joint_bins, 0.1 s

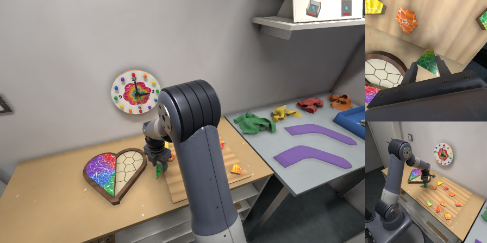R joints -9 37 92 -1 51 60, 489 69 78, -1 -1 -100, -77 -64 1, 48. Torso joints 472. Base. Camera 22 125 709, 73 -26 -63, -34 -94 0

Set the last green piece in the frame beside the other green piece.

116 131 122 128 130 135 90 128 128 128 128
